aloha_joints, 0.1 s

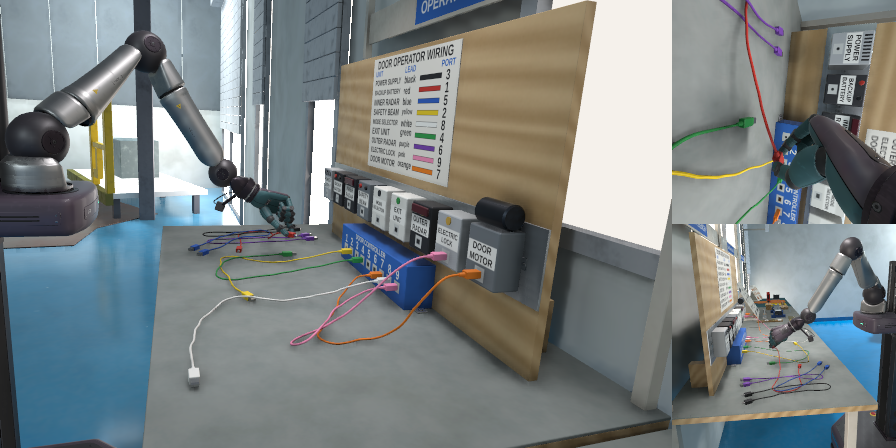R joints -43 52 -26 104 37 -24 -60, 628 113 84, 44 -59 -68, 80 61 -2, 3, tips 16 33 124, 16 59 125, 6 45 62, -10 43 56, -22 41 51. Torso joints 721. Base. Camera 332 -1165 392, 31 93 -21, 95 -31 6
[-0.742, 0.908, -0.455, 1.820, 0.639, -0.412, -1.046, 0.04, 0.016, 0.033, 0.124, 0.016, 0.059, 0.125, 0.006, 0.045, 0.062, -0.010, 0.043, 0.056, -0.022, 0.041, 0.051, 0.721, 0.000, 0.000, 0.000]

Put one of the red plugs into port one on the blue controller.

[-0.347, 0.888, -0.158, 1.776, -0.019, -0.508, -0.901, 0.00, 0.017, 0.049, 0.118, 0.019, 0.042, 0.119, 0.006, 0.045, 0.062, -0.010, 0.044, 0.055, -0.021, 0.041, 0.051, 0.721, 0.000, 0.000, 0.000]
